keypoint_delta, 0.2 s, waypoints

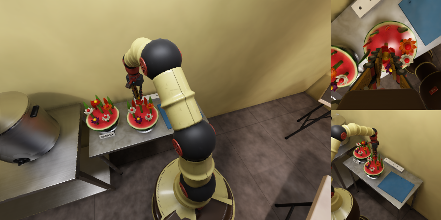R -181 701 640, 0 100 0, 96 0 -27, 18. Camera 982, 0 80 59, 100 0 0

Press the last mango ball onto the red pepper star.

R501501501517499494483499504
